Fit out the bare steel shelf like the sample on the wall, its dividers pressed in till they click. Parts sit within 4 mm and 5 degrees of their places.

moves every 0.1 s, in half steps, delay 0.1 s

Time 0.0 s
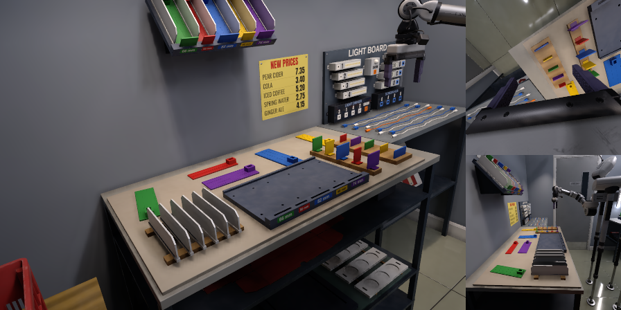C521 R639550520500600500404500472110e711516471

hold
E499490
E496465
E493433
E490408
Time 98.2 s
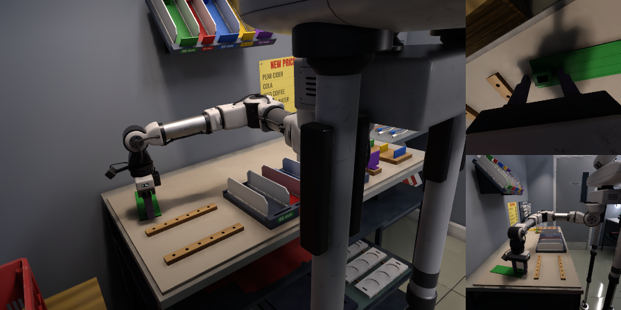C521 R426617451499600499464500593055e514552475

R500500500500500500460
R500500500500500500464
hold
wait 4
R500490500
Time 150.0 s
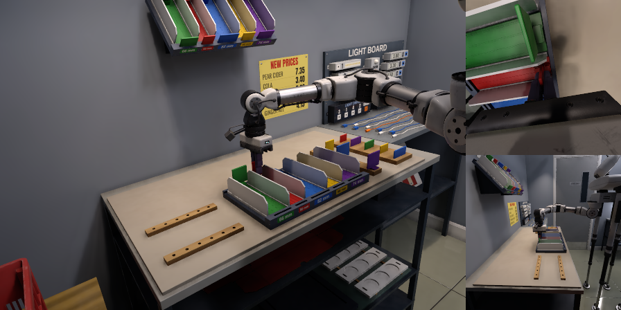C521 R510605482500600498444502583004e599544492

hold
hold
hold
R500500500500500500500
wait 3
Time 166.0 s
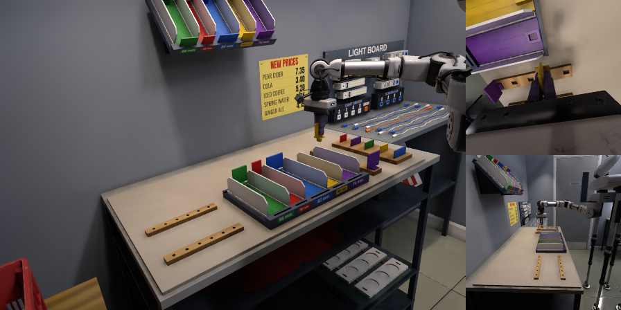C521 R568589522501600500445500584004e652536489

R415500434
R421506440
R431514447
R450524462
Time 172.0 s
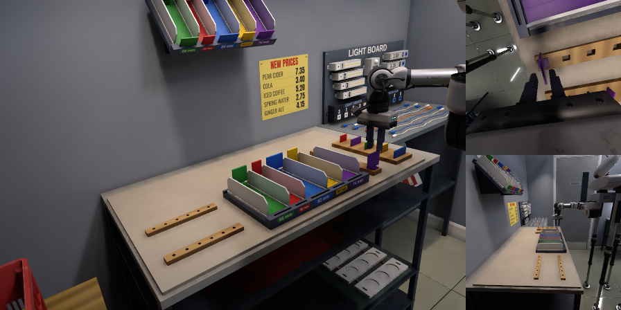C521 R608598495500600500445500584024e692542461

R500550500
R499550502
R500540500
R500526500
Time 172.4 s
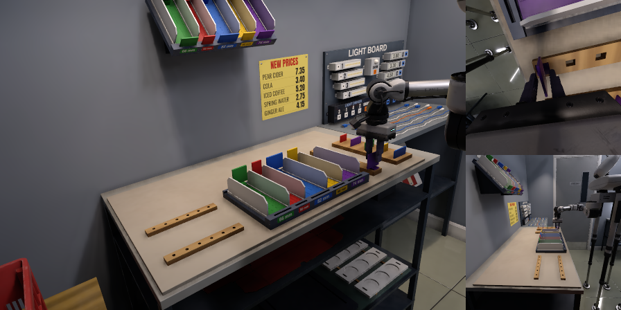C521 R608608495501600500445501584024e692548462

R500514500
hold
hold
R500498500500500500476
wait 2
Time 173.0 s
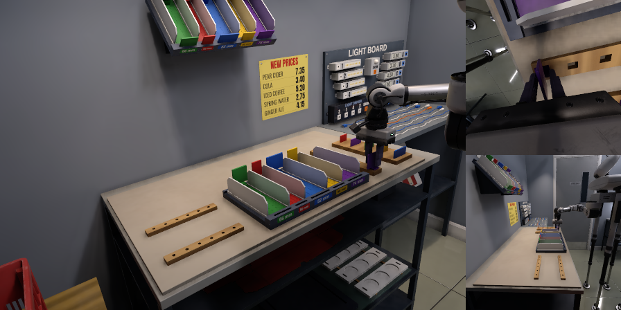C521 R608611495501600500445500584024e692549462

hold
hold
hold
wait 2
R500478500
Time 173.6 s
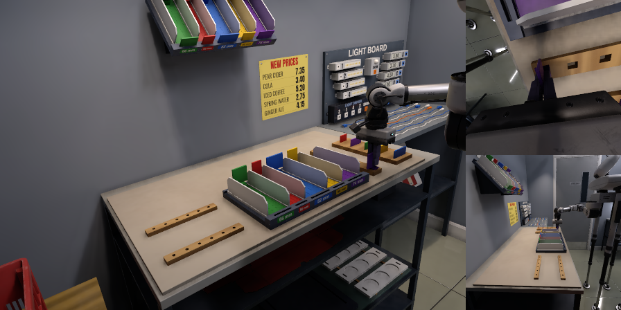C521 R608611495501600500445500584004e692549462

R498456499
R489446503
R475446509
R449448518
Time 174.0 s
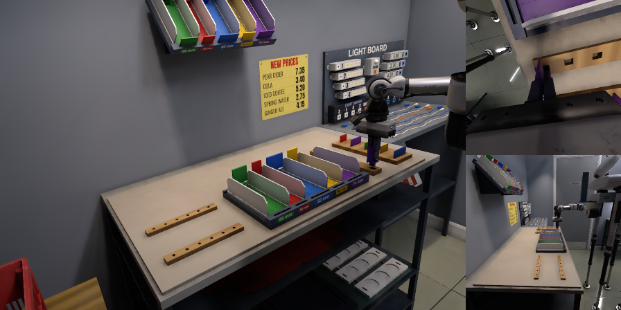C521 R608603495500600500445500584004e692545463

R430450526
R418456531
R412462533
R411476532
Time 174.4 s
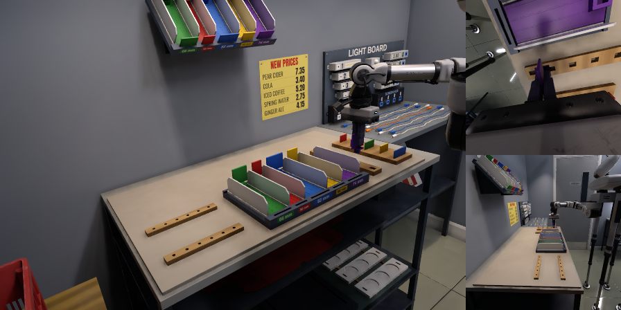C521 R594592500501600500445501584004e680539474

R411488532
R412498533
R415506532
R421512528
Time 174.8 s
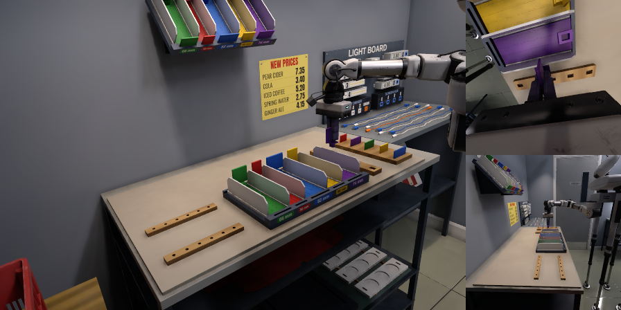C521 R572589508501600500445501584004e657536487

R430518524
R449522518
R468524513
R486528506
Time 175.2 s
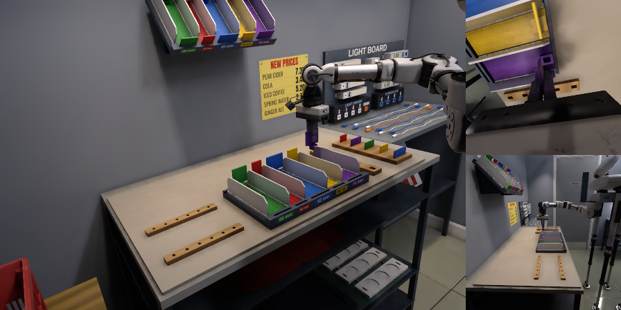C521 R560593512501600500445501584004e647537491

R497530501
R500520500
hold
hold
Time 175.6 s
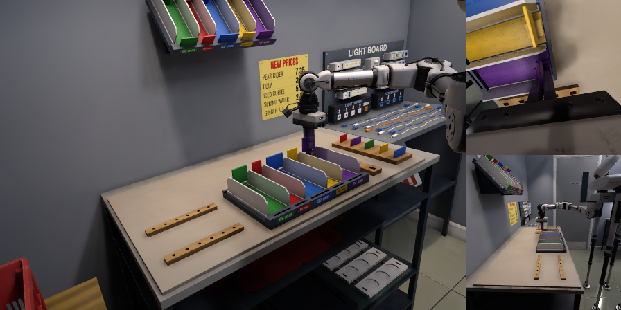C521 R558598513501600500445500584004e645540492

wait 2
R502500501
hold
R502500501
hold
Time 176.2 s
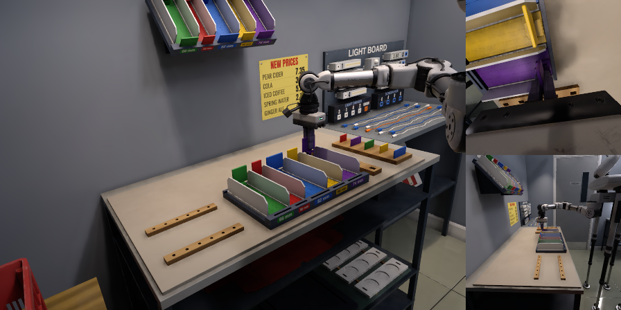C521 R558598513501600500445500584004e646540492

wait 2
R500502500
R499506502
R499510502
R499512502
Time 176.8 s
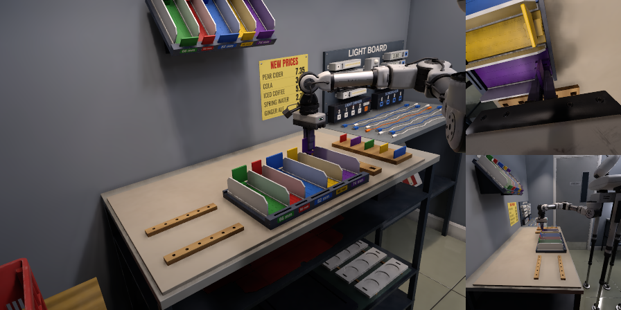C521 R558599513501600500445500584004e646540492

R500512500
R500512500
R500510500
R500510500
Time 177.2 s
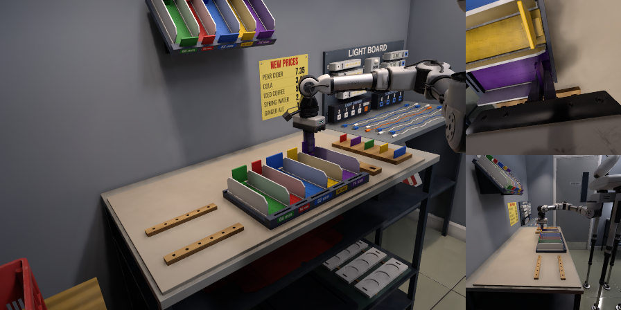C521 R558602514501600500445500584004e645542492

R500512500
R500512500
R500512500
hold
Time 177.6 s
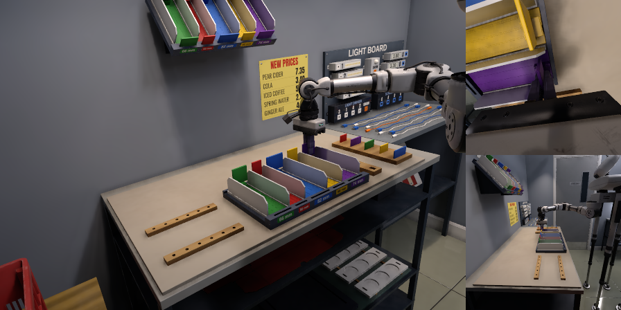C521 R558605514501600500445500584004e646543492

hold
R500502500499498502500
hold
R500502500500500500514
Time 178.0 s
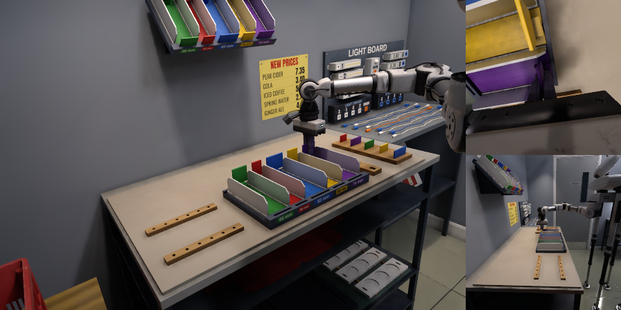C521 R558605514500600500444500583004e646543492

hold
hold
hold
hold
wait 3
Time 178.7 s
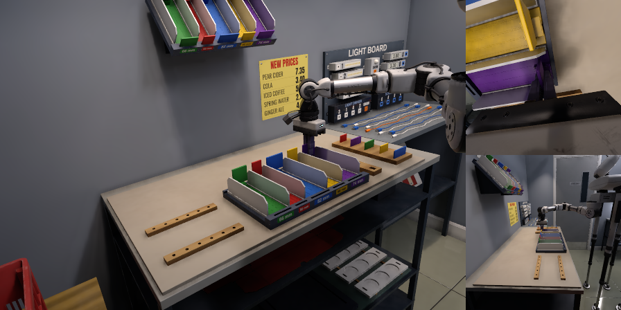C521 R558605514500600500445500583004e646543492

hold
hold
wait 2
R500476500
R500452500
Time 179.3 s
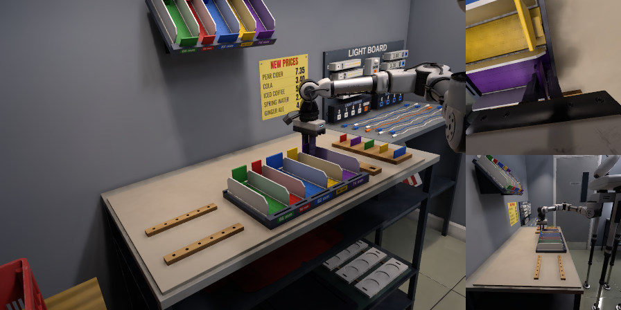C521 R558605514500600500445500583018e646543492

R500442500
R502444501
R513460505
R529478513500500500506
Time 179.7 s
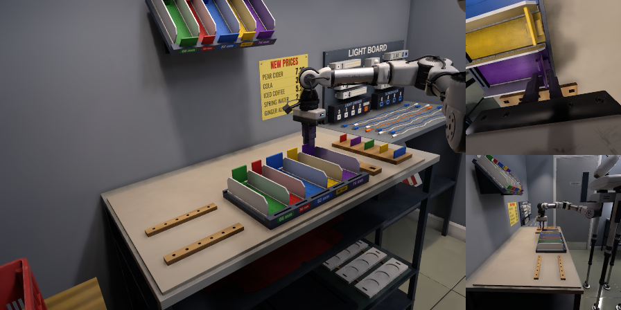C521 R558594514500600500445500583018e646538491

R555492525
R579502535
R592512540
R596516542e569520473
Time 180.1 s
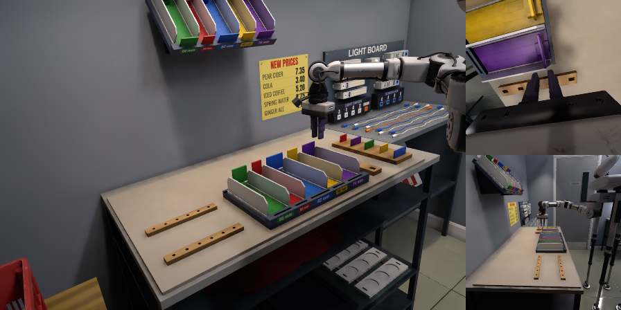C521 R570591518500600500445500583022e654537488

R597520543
R599522544
R599524544
R596524544
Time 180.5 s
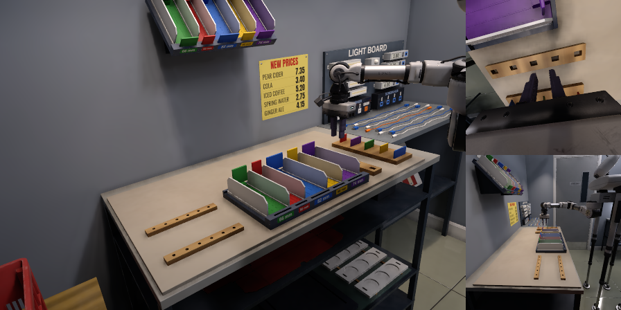C521 R591595527500600500445500583024e669541482

R597524543
R596524542
R589522538
R577522534
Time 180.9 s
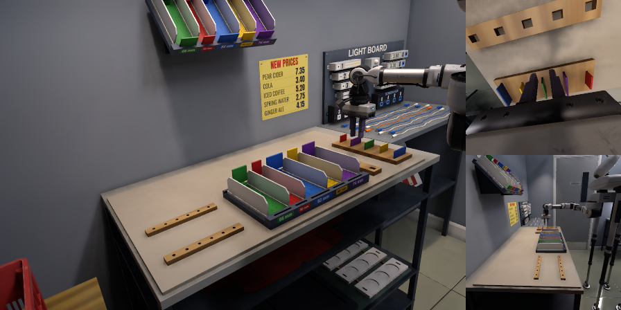C521 R614601538500600500445500583024e680545475

R555520525
R534514516
R516506508
R505502503
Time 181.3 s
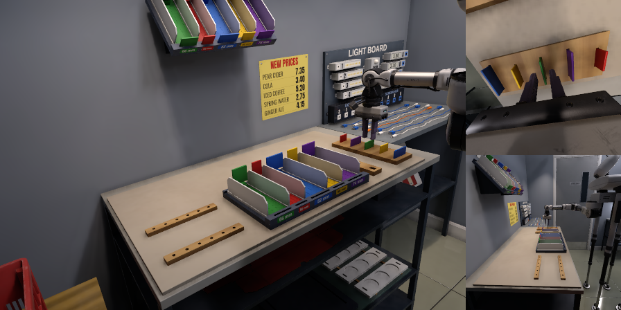C521 R624605542500600499444500583024e682547473

R500500500502500501500
hold
hold
R498524499
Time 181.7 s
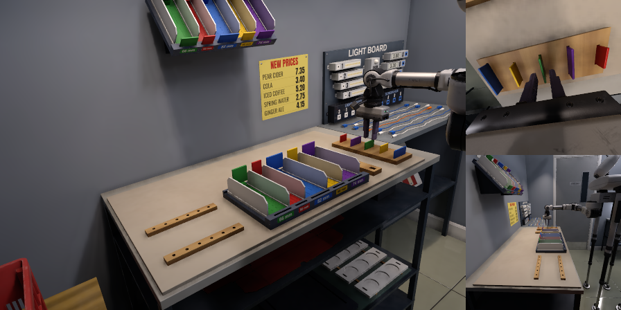C521 R625605542500600500445500583024e683547472

R498546499
R498548499
R500534500
R501518498
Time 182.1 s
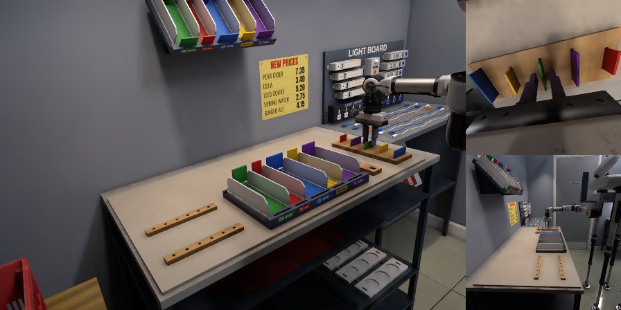C521 R625612542500600500445500583024e683550473

hold
hold
R500498500500500500476
hold
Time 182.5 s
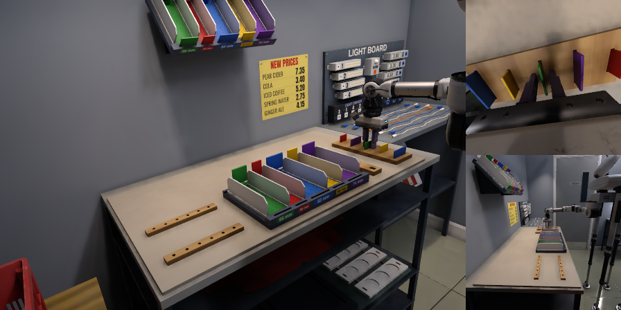C521 R625614542500600500445500583024e683552472

hold
hold
hold
hold
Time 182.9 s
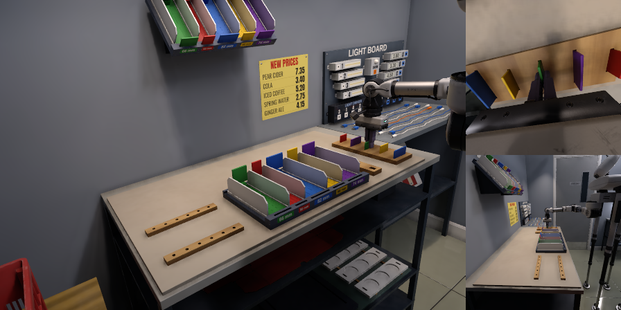C521 R625614542500600500444500583004e683551472

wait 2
R500474500
R498450499
R490444490
R478452477
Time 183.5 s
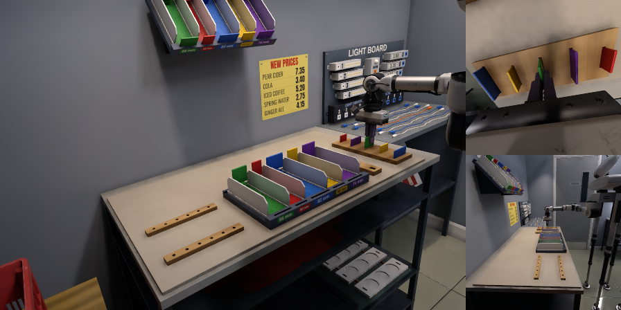C521 R625607542500600500445499583004e683549472

R460462456
R445466437501500498500
R433470426e498484499
R429472424501500498500e490484506
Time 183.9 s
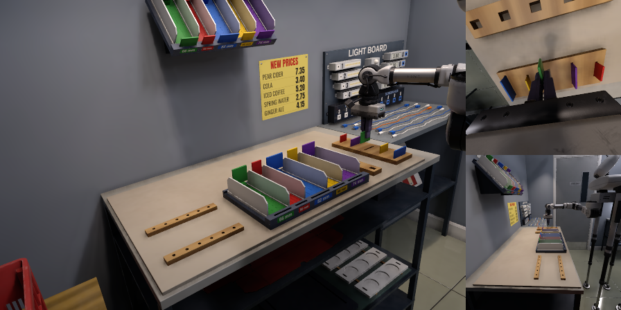C521 R615599531501600501445499583004e683543471

R429476424e485484510
R429478421499500497500e478482516
R429480421
R429482421501500498500
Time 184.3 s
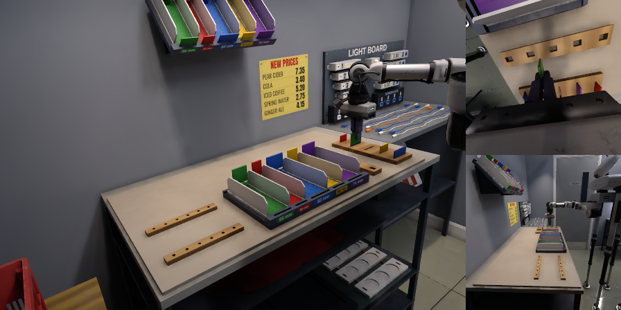C521 R599594515502600502445500583004e680540473

R430486422
R430490422501500498500
R429492424
R429494424
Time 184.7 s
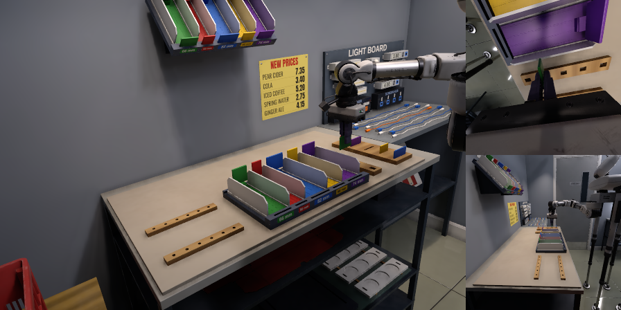C521 R584591498504600503445499583004e672535478

R429494424500500500500
R430496422501500498500
R429496421
R428496423499500497500
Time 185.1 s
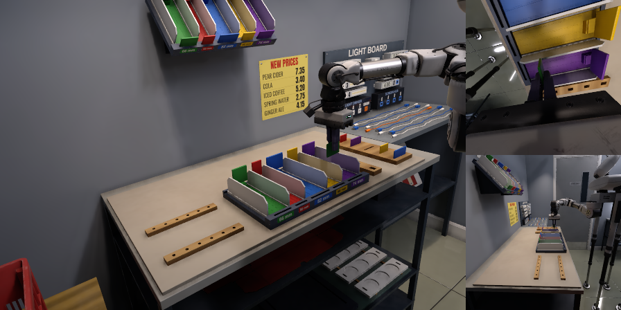C521 R569590481505600504445499583004e658531485

R429498424
R430498422501500498500
R430498422
R429496424
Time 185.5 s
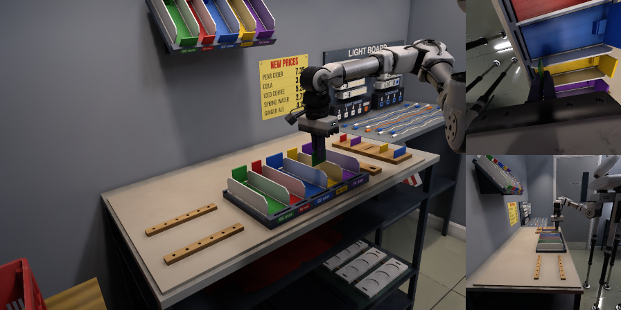C521 R551589462507600505445500583004e632525490

R429498424500500500500
R428498423501500498500
R429498421e388498488
R429500424e389530491
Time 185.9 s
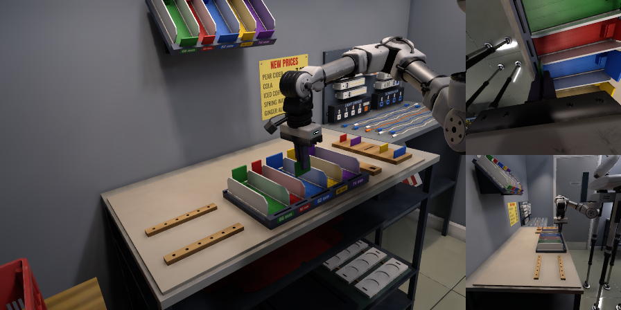C521 R538589448508600505445500583004e614522490

R437512430500500500500e397540488
R445530441501500498500
R460560456
R474580472
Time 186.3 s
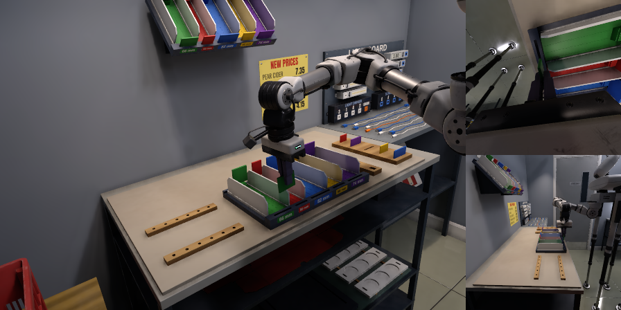C521 R525593434509599506445500583004e592528487

R489558487
hold
hold
hold
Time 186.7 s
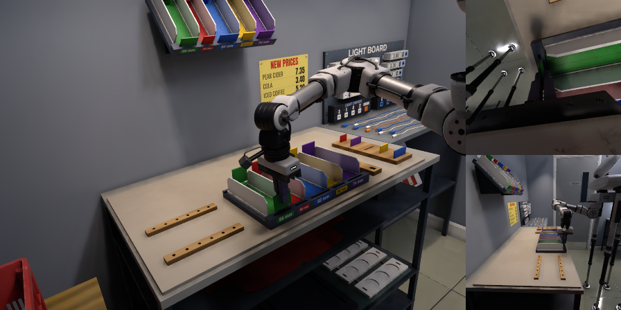C521 R523603431509599506445500583004e586533485

hold
R500504500
R503508499
R503512499
R501512498
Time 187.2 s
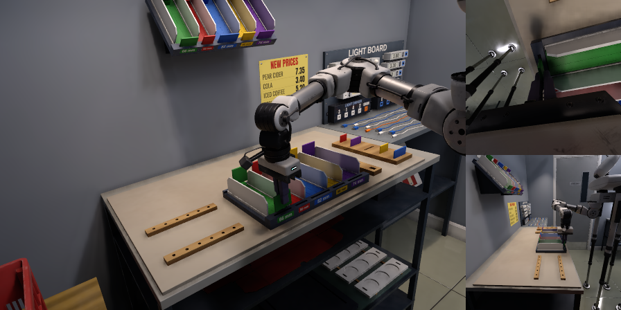C521 R523604431509599506445500583004e586533485

R501512498
R498508499
R495504497
R496504498497500505500
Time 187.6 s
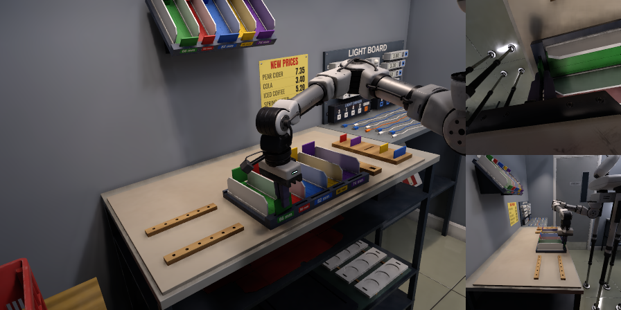C521 R523606431509599506445500583004e586534486

R500506500494500511500
R504508502493498512500
R504510502495498509500
R504512502496498503500
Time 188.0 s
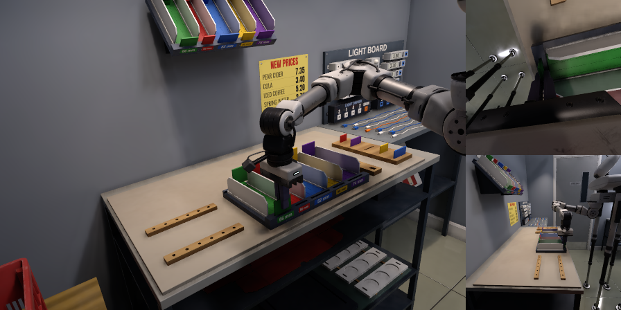C521 R522607431502600503444499583004e589536487

R504512502497496501500
R504510502499496502500
hold
hold
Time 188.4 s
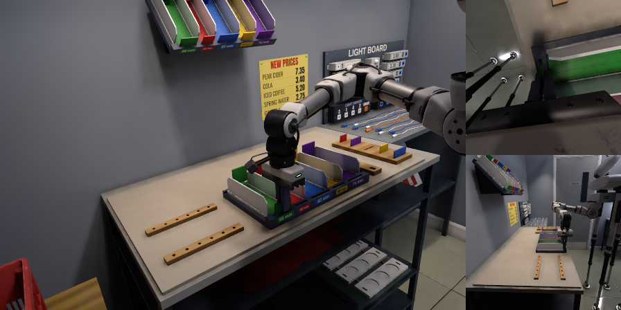C521 R523609431499600500443499582004e591538489

R500500500500500500500
hold
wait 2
R500500500500500500510
R500500500500500500505
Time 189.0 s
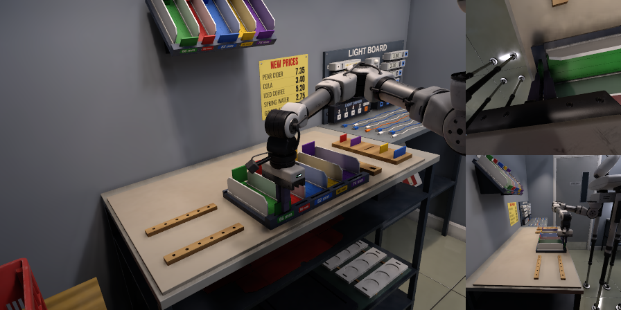C521 R523609431499600500443499582004e591538489

hold
hold
hold
hold
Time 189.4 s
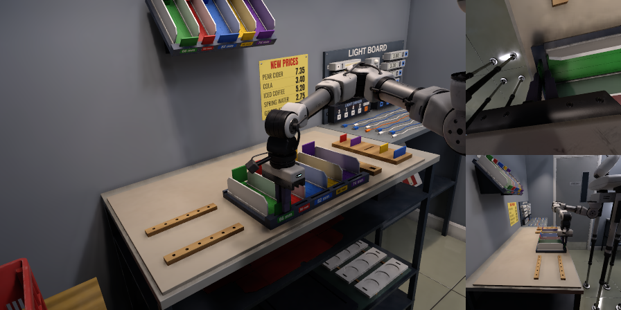C521 R523609431499600500443499582008e591538489

hold
hold
hold
hold
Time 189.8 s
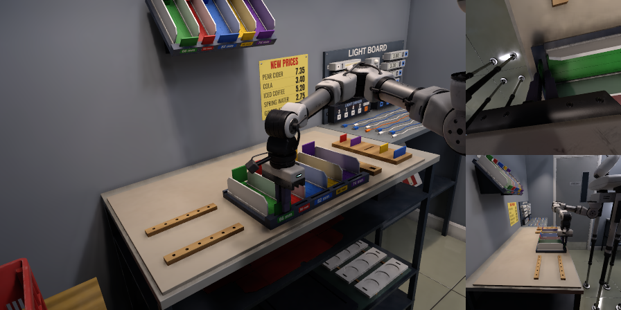C521 R523609431499600500443499582008e591538489

R500500500501500498500
hold
hold
hold
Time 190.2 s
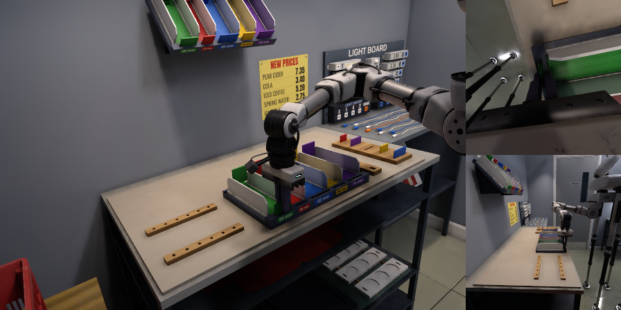C521 R522609431499600501443499582008e591538488

R502486501500498500512
R502472501
R502462501
R502458501
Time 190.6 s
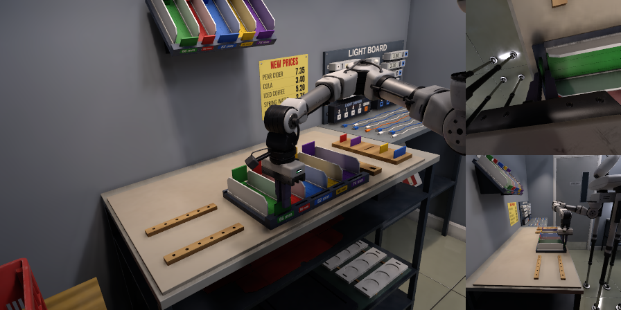C521 R523605431499600501442499582008e591536488

R500458500
R501464503
R509472514
R518480530500502500504
